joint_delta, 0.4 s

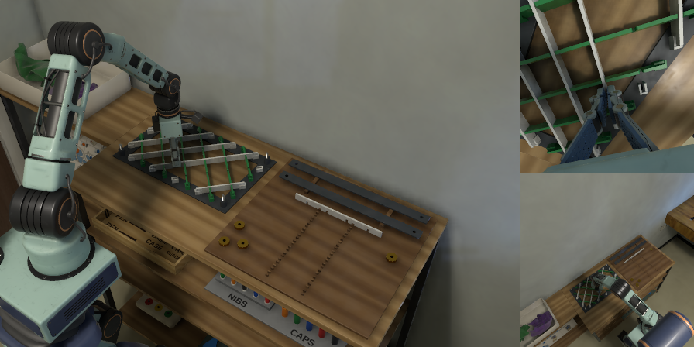R joints -21 40 -13 100 13 41 -133, 531 99 38, 1 0 -100, -72 -70 0, 4. Torso joints 332. Base. Camera -388 -826 1147, 61 41 -67, 55 -83 0

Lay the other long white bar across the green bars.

R501500500501500499500515 B500500500
